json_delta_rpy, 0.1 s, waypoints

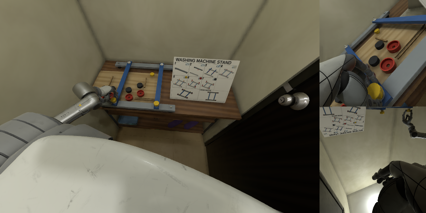R 79 -290 192, 44 -35 82, 51 85 9, 104, tips 9 -10 133, 25 112 135, 7 113 135, -11 113 131. L 409 493 82, 0 1 -100, -100 -4 0, 32, tips 15 -26 134, 26 -73 135, 6 -75 135, -11 -45 63. Base. Camera 113 27 718, 49 20 -85, 38 -93 0

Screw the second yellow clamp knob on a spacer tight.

{"right": {"position": {"x": -0.1, "y": -0.4, "z": -0.2}, "thumb": {"thumb_x": 0.0, "thumb_y": 0.1, "thumb_z": 0.0}, "index": {"index_x": 0.0, "index_y": -0.1, "index_z": 0.0}, "middle": {"middle_x": 0.0, "middle_y": -0.1, "middle_z": 0.0}, "ring": {"ring_x": 0.0, "ring_y": -0.1, "ring_z": 0.0}}, "left": {"position": {"x": 0.7, "y": 0.2, "z": 0.7}, "rotation": {"roll": -0.1, "pitch": 0.0, "yaw": 11.1}, "grip": 0.30, "thumb": {"thumb_x": 0.4, "thumb_y": -1.6, "thumb_z": -0.2}, "index": {"index_x": -0.2, "index_y": 0.5, "index_z": 0.0}, "middle": {"middle_x": 0.2, "middle_y": 0.4, "middle_z": -0.2}, "ring": {"ring_x": 0.1, "ring_y": 0.2, "ring_z": 0.2}}, "base": {"forward": -1.2, "left": 0.1, "turn_left": 0.0}}
